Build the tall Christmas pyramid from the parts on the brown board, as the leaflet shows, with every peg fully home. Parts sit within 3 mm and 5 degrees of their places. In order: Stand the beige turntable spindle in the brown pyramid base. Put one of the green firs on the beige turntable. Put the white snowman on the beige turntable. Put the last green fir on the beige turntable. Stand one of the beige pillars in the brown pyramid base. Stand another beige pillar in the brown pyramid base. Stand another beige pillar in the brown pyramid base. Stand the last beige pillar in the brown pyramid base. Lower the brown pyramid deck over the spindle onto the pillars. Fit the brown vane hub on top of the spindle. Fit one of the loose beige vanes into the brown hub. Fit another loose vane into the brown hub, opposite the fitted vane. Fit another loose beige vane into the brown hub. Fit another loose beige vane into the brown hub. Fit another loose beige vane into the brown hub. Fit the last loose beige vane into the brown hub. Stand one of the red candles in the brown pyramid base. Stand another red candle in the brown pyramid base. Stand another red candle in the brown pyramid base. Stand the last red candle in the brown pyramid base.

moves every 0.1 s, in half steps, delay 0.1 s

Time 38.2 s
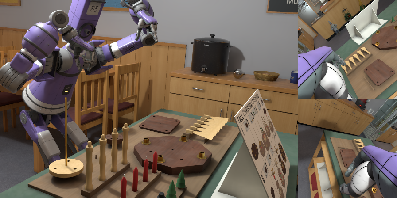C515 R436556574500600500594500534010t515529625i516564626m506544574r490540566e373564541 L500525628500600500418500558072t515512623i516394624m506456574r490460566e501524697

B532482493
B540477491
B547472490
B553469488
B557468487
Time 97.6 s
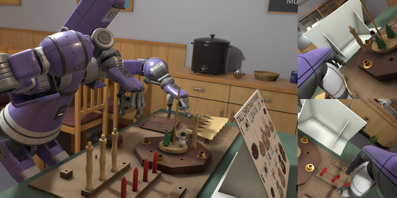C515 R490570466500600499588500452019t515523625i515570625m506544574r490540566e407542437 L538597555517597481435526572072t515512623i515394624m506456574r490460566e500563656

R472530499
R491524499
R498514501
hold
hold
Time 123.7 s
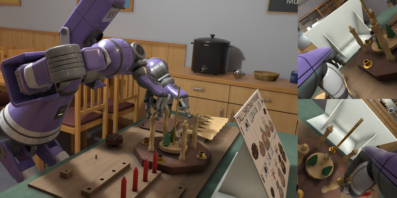C515 R511582500492599488589501455008t515530624i516562625m507545565r490542557e448534454 L538597555517597481435526572072t515512623i515394624m506456574r490460566e500563656

R500504500
hold
hold
Rt501503499i501497499 L504498505504498505500t500495501i500505501
Rt500499500i500499500 L511494509508498512500t500489502i500510502
Ri500501500 L523484505516500522500t500495501i500505501
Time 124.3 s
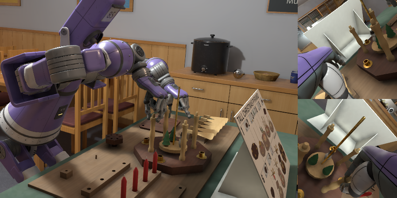C515 R511583500493599488589501455008t516531624i515563625m507545565r490543557e448535454 L539597556516597482434524571070t515511623i515396624m506456574r490460566e500563656

R500498500t500499500i500502500 L530478502522504528500t500497501i500502501m500500499r500500499
R503484501t500498500i500503500e497486503 L531476510526504531500t500497500i500503500m501500500r500499500
R503470503t500497500i500503500e496476508 L524480528526500531500t500499500i500503500m500500499
R501458510502498499500t500491500i500509500m500499503r500499503e496476508 L510490560519492523500r500500499
R497456516504496499500t500486500i500513500m500498504r500499505 L497500590511486513500t500501500m500500501r500501500
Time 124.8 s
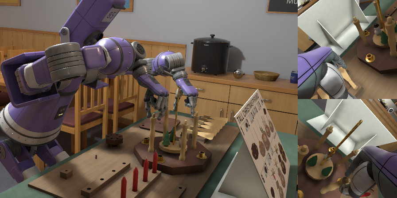C515 R511580500492599488589501455012t515528624i515566625m507545565r490543557e448532455 L544592560492600500433495574057t515502625i516405626m506456574r490459566e508561647

R487476530504490499500t500482500i500517500m500500506r500499505 L486510606502480506500i500501500m500500501
R478502548502482499500t500481500i500518500m500500506r500499505 L479516611496476499500m500500499
R473532564501474502500t500483500i500516500m500500505r500499504 L472522609490474495500t500497500m500501500
R470552578499470504500 L470526608487474494500t499500500m500500499
R471566588500472506500t500495500 L468530602487476494500i500501500r500499499e369470567
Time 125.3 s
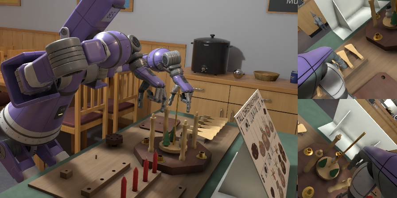C515 R508577509494599489594502466047t515504624i515590626m507543573r490541565e449531457 L540595586488599498421491561057t515503625i516405626m506456573r490460566e490558665

R474570591501478504500 L468530591487478494500t500499500m500500501r500499500e373474550
R483570591505486502500 L472530573488482496500t500499500m500500501e397480531
R490566592508494499500 L476528553490486497500m500500499r500500499e422486519
R497564596513506495500 L482526527496490499500i499499500m500499500r500500501
R506558597518518492500e558532577 L489522506t500501500i499501500m500500499
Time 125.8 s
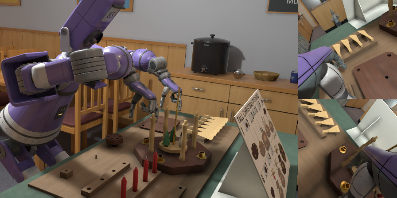C515 R502594533493599491598505483055t515499624i515594626m507543574r490541566e463537468 L533602606494599486411501546055t515502625i516406626m506456574r490459565e461551677

R517548592521526488500m500500501 L497512497r500501500
R526540586523532486500 L499504496r500500499
R529532577523530486500
R528526562518524490500e527560554 Lm500500499r500500499
R523522543511514494500e517554538 L500500500
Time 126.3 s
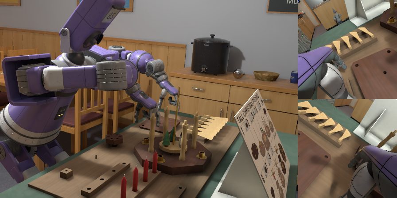C515 R507606557503600509592500462054t515499624i515594626m506543575r490541566e476547488 L532605607494599486410501544056t515503625i515407626m506456573r490460565e459552677

R517518530505506496500
R508512516
hold
hold
hold
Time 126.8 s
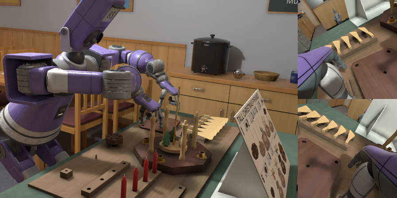C515 R510610564507599513590500456054t515499624i515594626m506543575r490541566e479555494 L532605607494599486410501544056t515503625i515407626m506456572r490460564e459551677

R503510501 L500512500
R504522505e502528506 L498524501
R503528509501500497500e502538506 L497530499498498501500
R503528509e501536504 L499528498
R502524506e500534506 L499526498
